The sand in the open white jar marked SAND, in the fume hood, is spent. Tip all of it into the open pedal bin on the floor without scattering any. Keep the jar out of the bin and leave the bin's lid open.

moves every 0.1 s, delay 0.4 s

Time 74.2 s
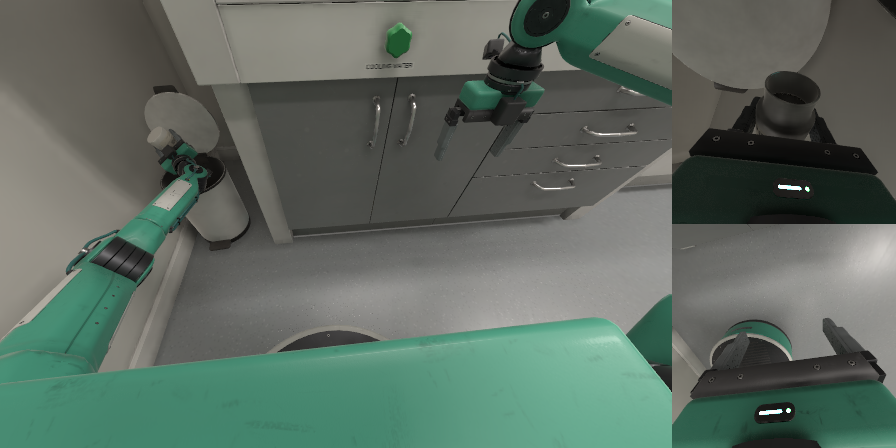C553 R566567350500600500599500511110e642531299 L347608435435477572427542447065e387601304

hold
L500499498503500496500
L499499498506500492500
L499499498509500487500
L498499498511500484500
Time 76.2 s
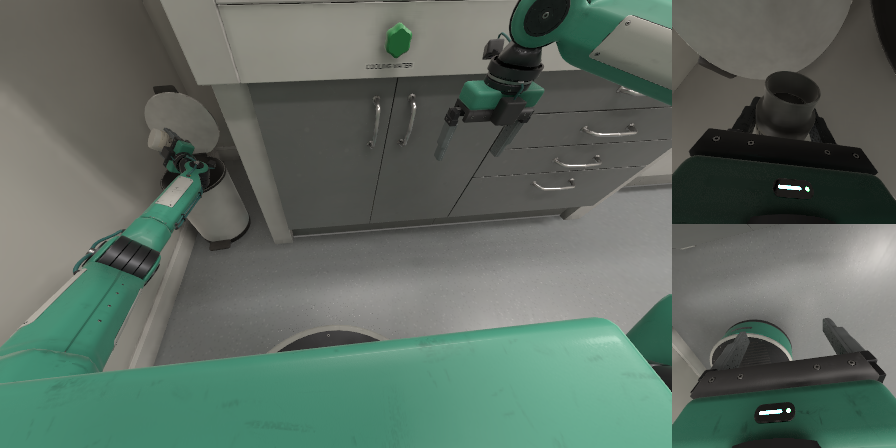C553 R566567350500600500599500511110e642531299 L346608435429481568442569458065e390602305

L501498499496501505500
L501498499492501511500
L502498500487500518500
L503497502484500523500
L504497503483500524500
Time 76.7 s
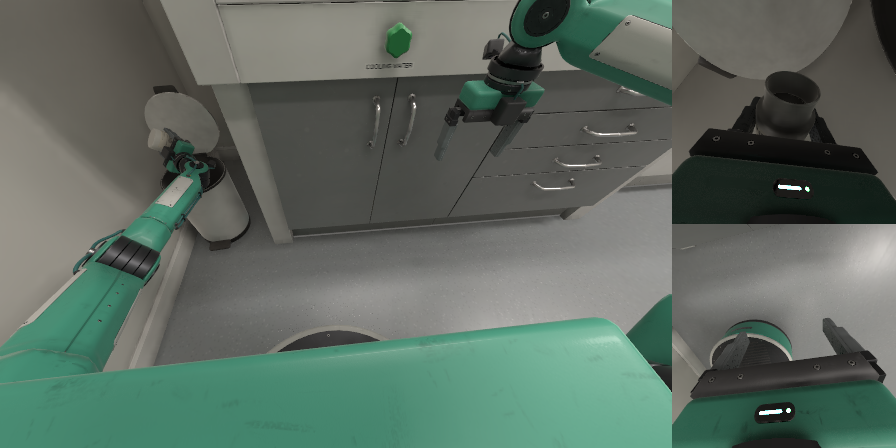C553 R566567350500600500599500511110e642531299 L346608434429481568442569458065e390602305

L504498503483500523500
L505498502485500520500
L505498502487501517500e493494499
L505499503489501515500
L505498503490500515500
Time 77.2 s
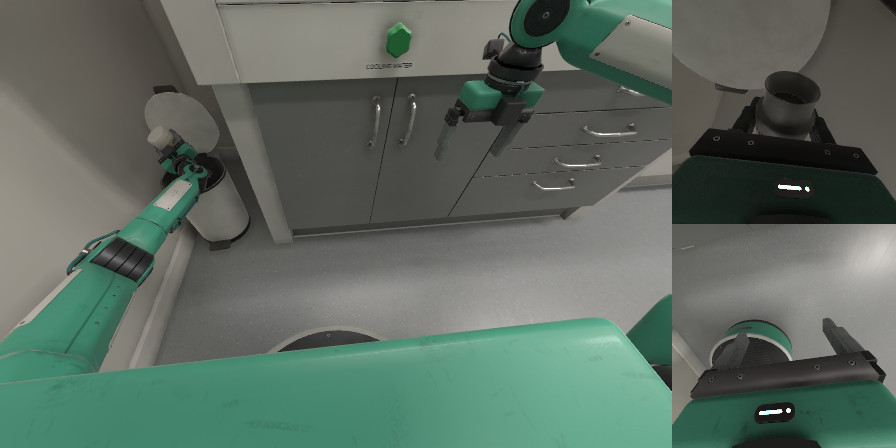C553 R566567350500600500599500511110e642531299 L347607435436476573424536445065e387601304

L505499503489500514500
L505498503489500514500
L505498503490501515500
L506499503490501515500
L505499503489500514500
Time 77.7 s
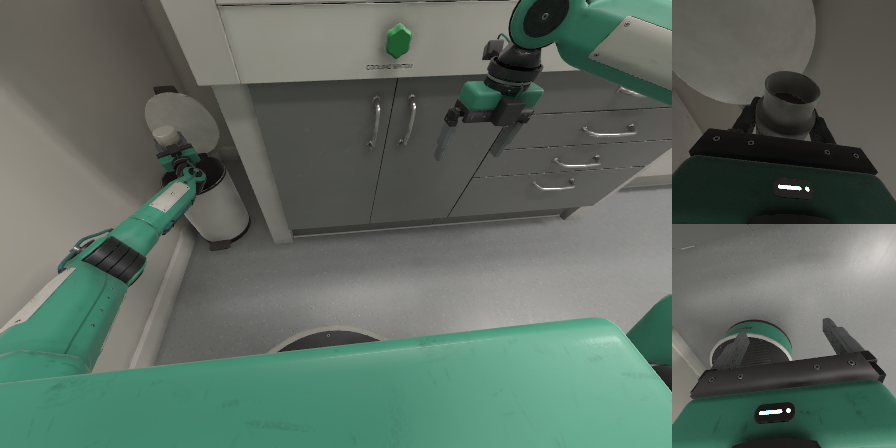C553 R566567350500600500599500511110e642531299 L350608437444474579419497441065e384599303

L505499502490500514500
L504499502492500512500
L503499501494500509500
L502498500496500504500
hold
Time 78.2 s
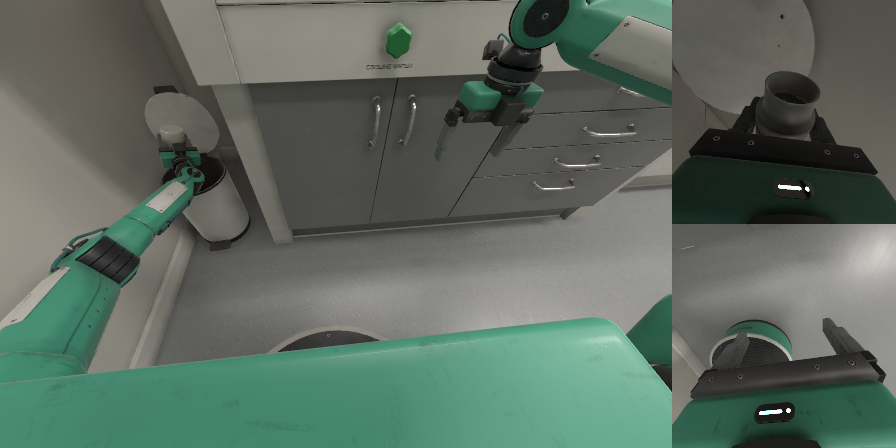C553 R566567350500600500599500511110e642531299 L353608439451476584424465445065e382598303

L500499499500500500500
hold
hold
hold
hold
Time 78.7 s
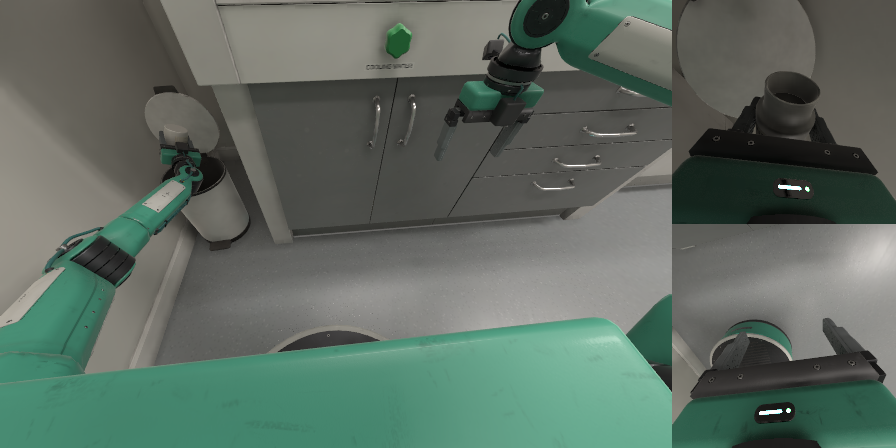C552 R566567350500600500599500511110e642531299 L354608440454478586430450450065e381597302

hold
hold
hold
hold
L500494500497500505500
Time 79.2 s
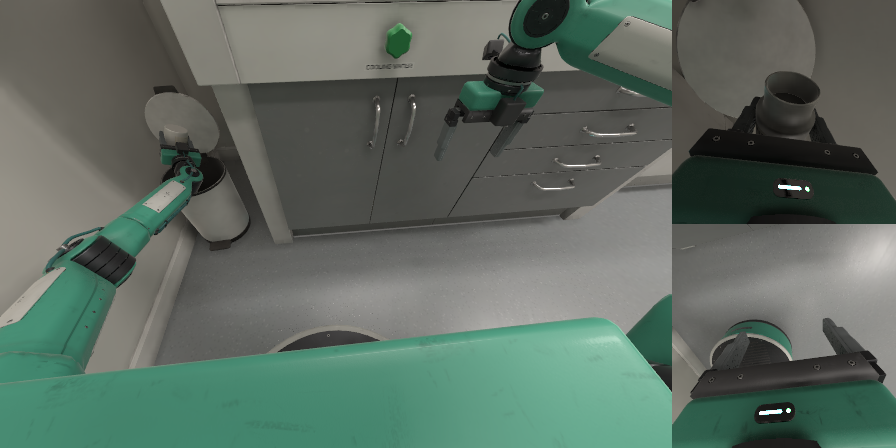C553 R566567350500600500599500511110e642531299 L354608440454478586430450449065e381597302

L500489500493500510500
L500481500487500518500
L502474500482500524500
L502466500477501531500e473472491
L503461499474501536500e471461492
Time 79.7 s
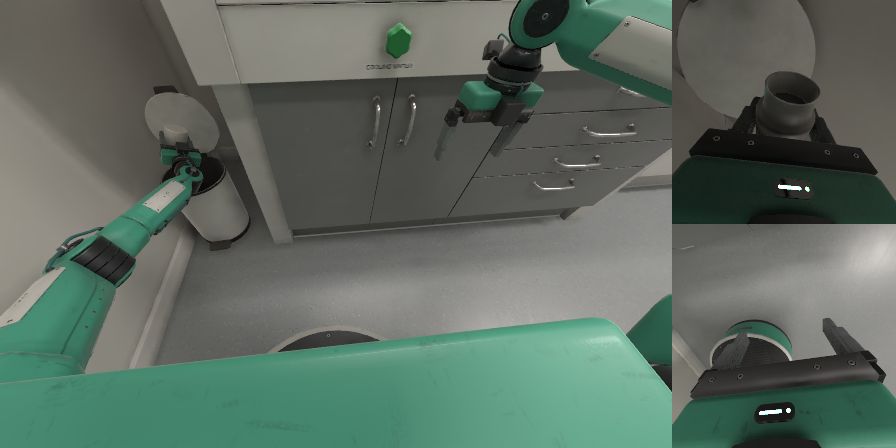C553 R566567350500600500599500511110e642531299 L354607440454478586431448450065e380596302

L503457496473501538500e472453494
L505457494472500538500e476447494
L507455489471500539500e478438493
L509453484471501539500e482435493
Re500501501 L512451477471501539500e486434489
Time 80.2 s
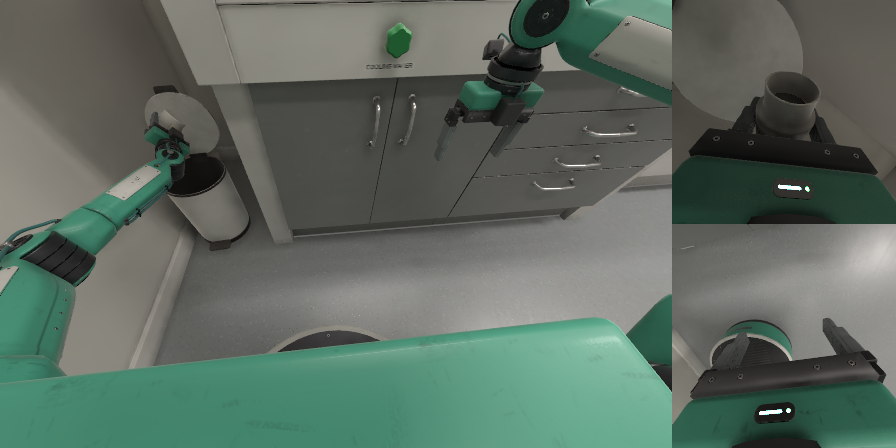C553 R566567350500600500599500511110e642531299 L354594440462489592466410475065e368585297

L515450470470500539500
L520451463471500538500
L523455458474501535500
L525460454477501532500
L527463451480501528500e496465480
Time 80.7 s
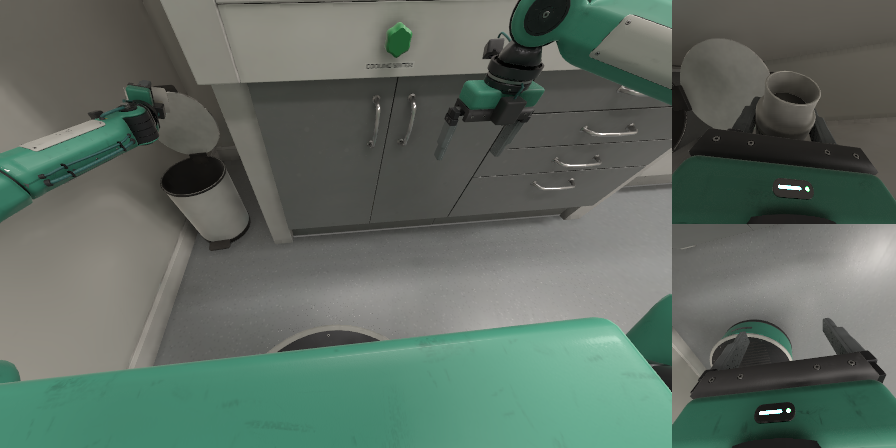C553 R566567350500600500599500511110e642531299 L359570433463510592533409523065e357554292

L529464450483502524500
L529463451486502520500
L530463452489503517500
L532463453491503513500e499478483
L536463455494504510500e501478485
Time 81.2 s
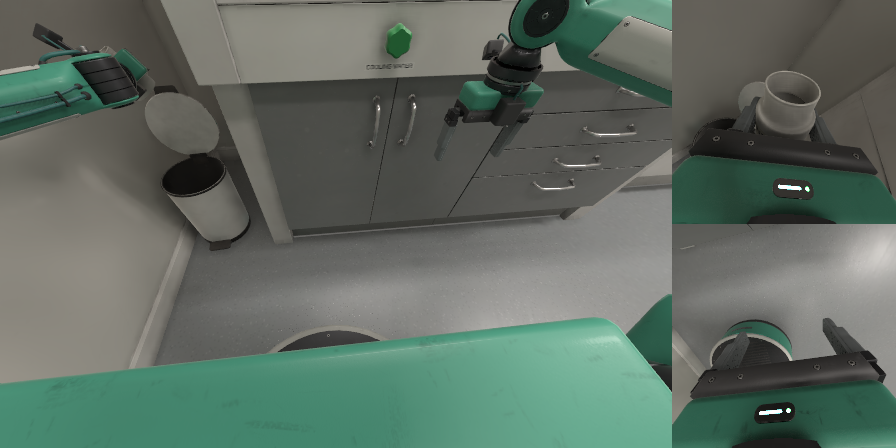C552 R566567350500600500599500511110e642531299 L370549411453524585576462553065e353530282

L541463458496505507500
L545464464498507504500
L550463468499508502500
L554464474500509500500e513476502
L558465479501510500500e517474506
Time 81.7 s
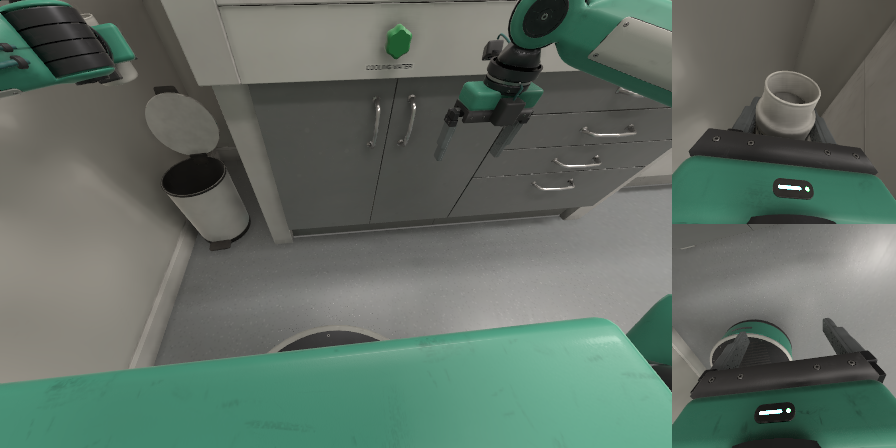C552 R566567350500600500599500511110e642531300 L387531386450526583585495552065e351518271

L562467486501512500500e521474511
L564470491500514499500e523475514
L565473498500515499500e525477517
L567475502501516499500e527479520
L568478508501517500500e528483522
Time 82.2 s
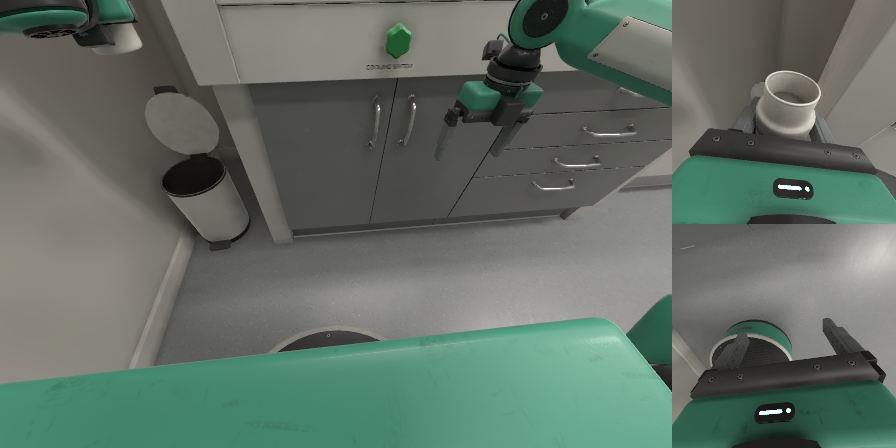C552 R566567350500600500599500511110e642531300 L412514370462526589592500539065e356507270

L568479511501519500500e528487524
L567481514500520500500e527492525
L567482516500521499500e527494526
L568484517501521499500e528497526
L568483517501522499500e530499527
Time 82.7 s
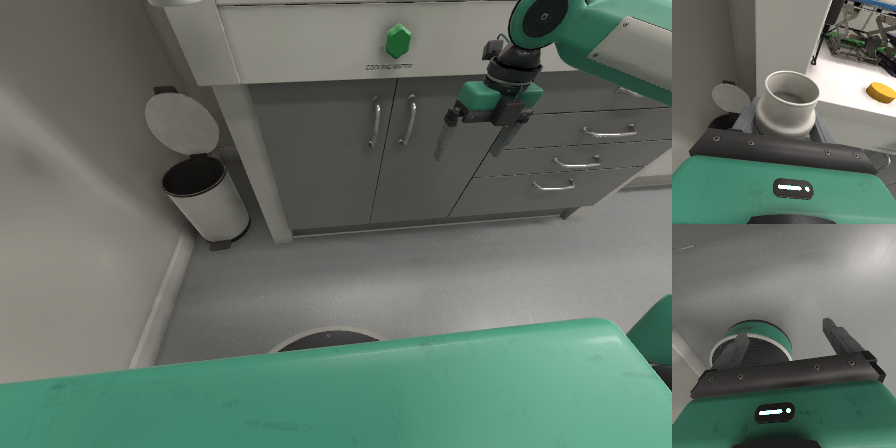C552 R566567350500600500599500511110e642531300 L446501369487526596599500514065e370495278

L567484516501521499500e531501528
L567484516501521499500e534502528
L567486516501520499500
L565487517501518499500
L565488518501516499500
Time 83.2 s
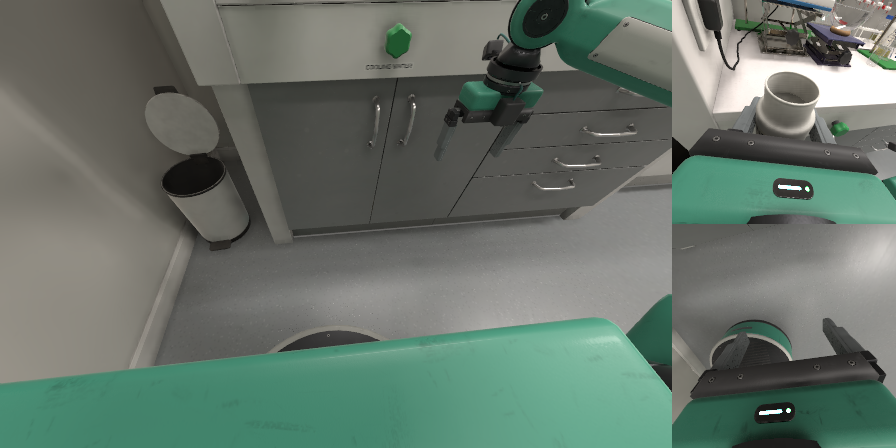C552 R566567350500600500599500511110e642531300 L482492377521527594597500478065e385491291

L564491519501513499500e551506525
L560496520501509499500e554506522
L556502522501505500500e556508520
L549506525e555511517
L543508528e553514515
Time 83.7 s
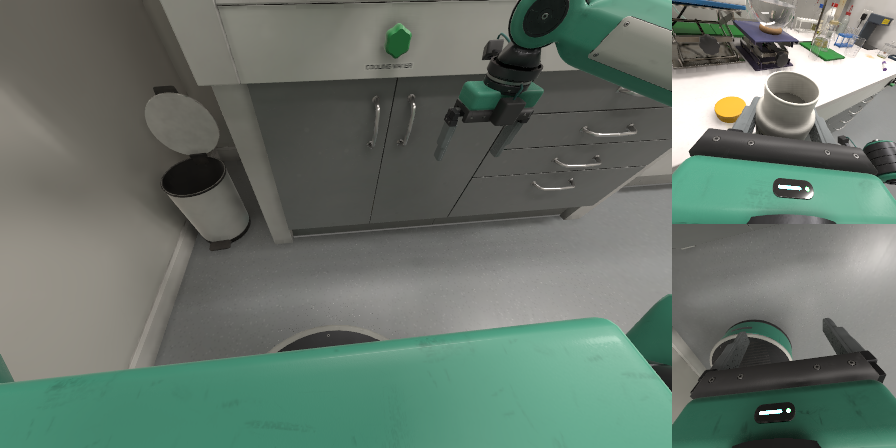C552 R565567350500600500599500511110e642531299 L517486386551527582585500447065e406492305

L536509530e550517513
L530509531e547519511
L523509529e542520509
L518509526e537519507
L512509520e529517505
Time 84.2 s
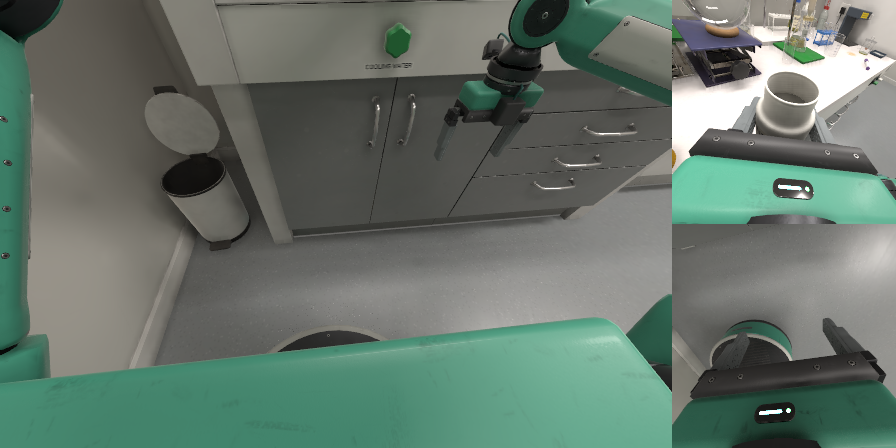C552 R565567350500600500599500511110e641531299 L546487398558527577579500439065e434496314

L508511515e521515504
L505511510e513512503
L503511505
L500509502
L499507500
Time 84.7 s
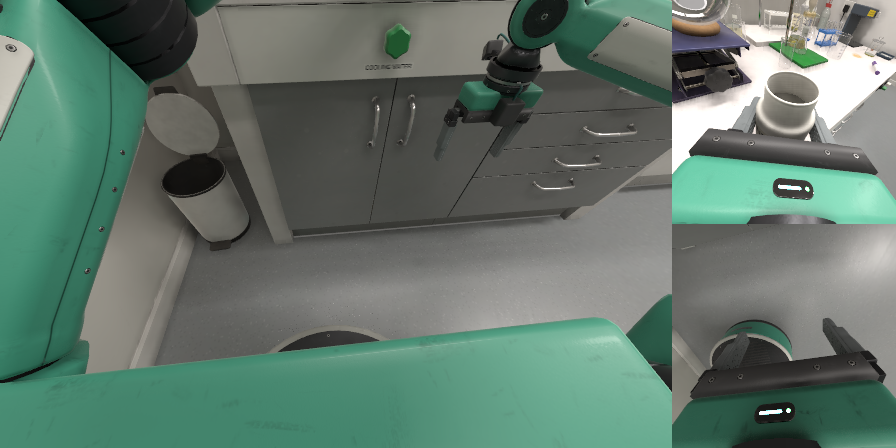C553 R565567350500600500599500511110e641531299 L559493412559526577579500439065e453505318

L499504499
hold
hold
hold
hold
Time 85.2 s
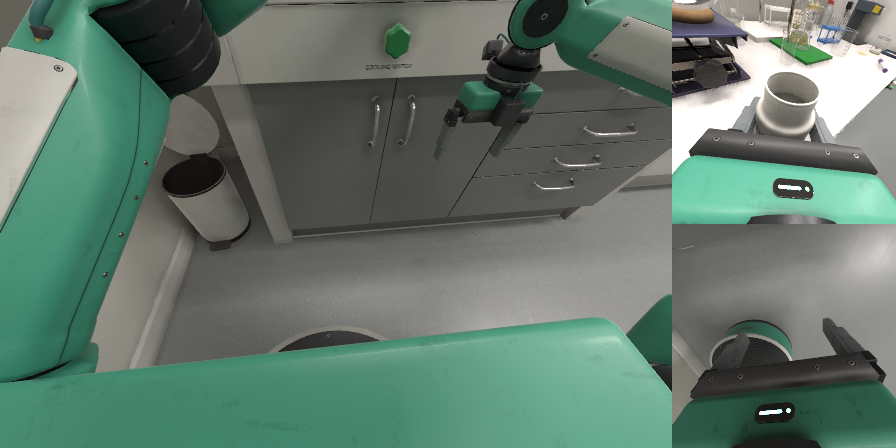C553 R565567350500600500599500511110e641531299 L561498415558526577580500440065e456508319

hold
L497499499
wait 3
L499499498500500500540
L499499498500500499540
L499498499500500499531
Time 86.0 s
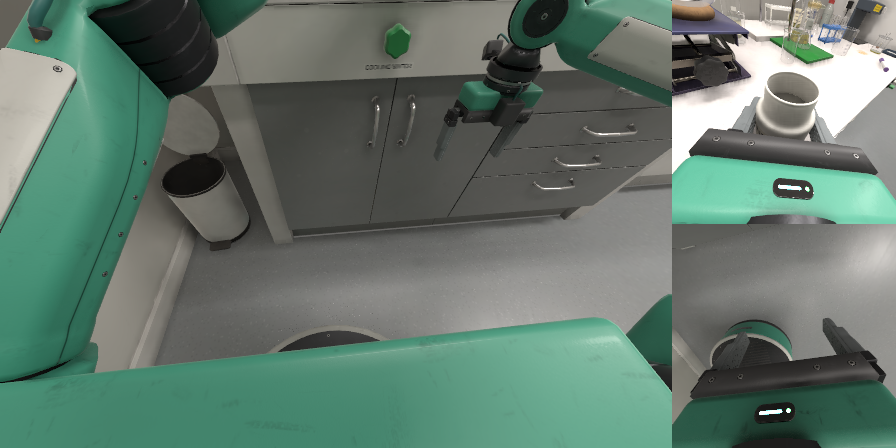C553 R565567350500600500599500511110e641531299 L560499415558526577580500440065e455508319

L499499499
hold
hold
L498498497
L494496492
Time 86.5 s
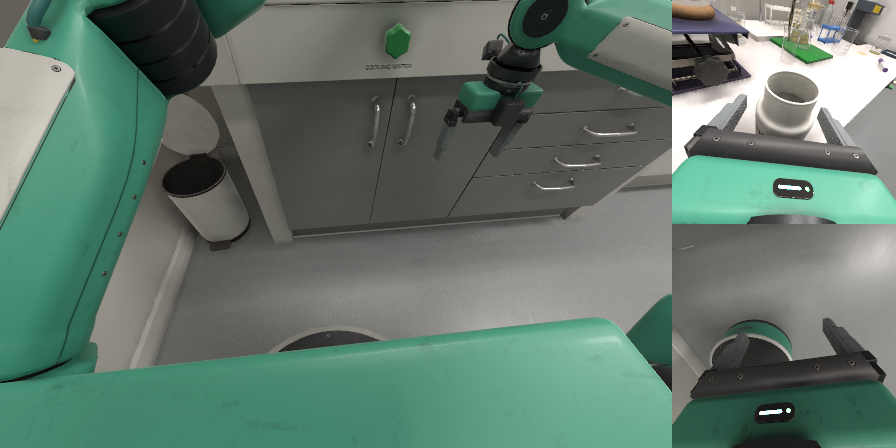C553 R565567350500600500599500511110e641531299 L560499415558526577580500440106e455508319

L489494485
L481490474
L473486465e458478492
L468484459e453476488
L468484457
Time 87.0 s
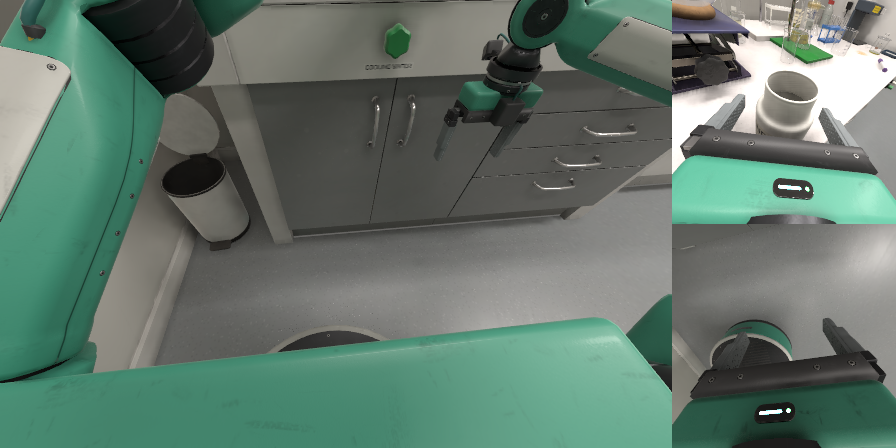C553 R565567350500600500599500511110e641531299 L559499414558526577580500440110e453508319

L471486461
L476488467
L483492477
L489494485
L495498493
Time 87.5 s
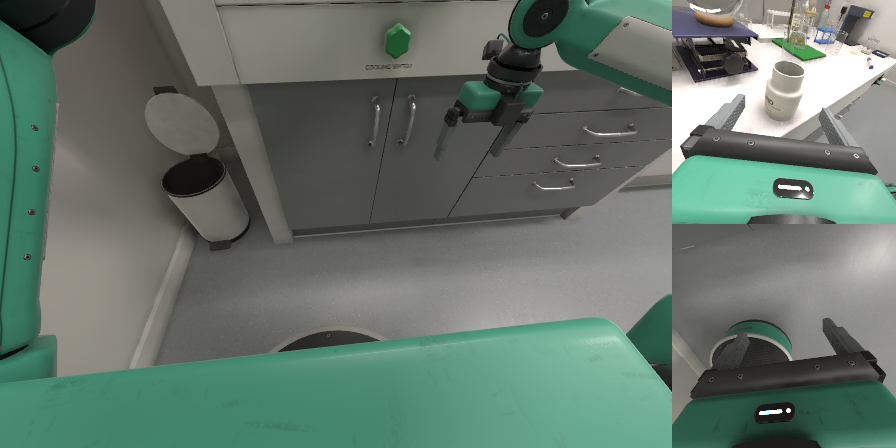C552 R565567350500600500599500511110e641531299 L546492397558525577580500440110e432497315

L497498497
hold
hold
hold
hold
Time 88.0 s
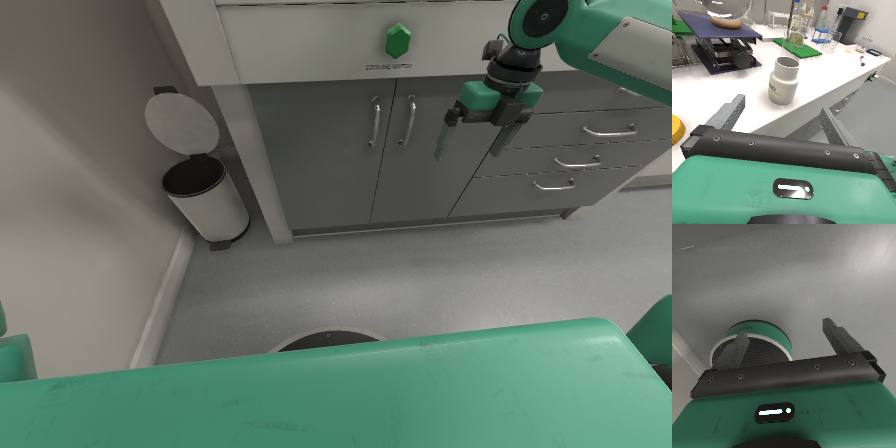C552 R565567350500600500599500511110e641531300 L538489387558526577580500440110e421493311

hold
hold
hold
hold
hold
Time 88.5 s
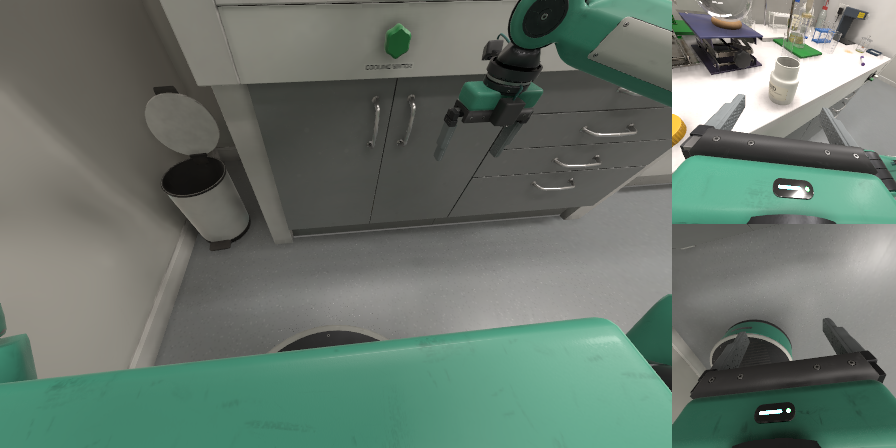C552 R565567350500600500599500511110e641531299 L538489386558526577580500440110e421493311

hold
hold
hold
hold
hold
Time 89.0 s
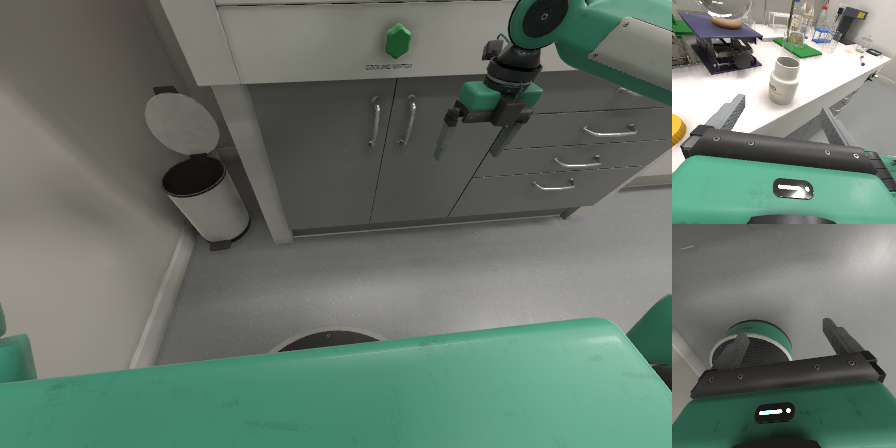C552 R565567350500600500599500511110e641531299 L538489386558526577580500440110e421493311

done
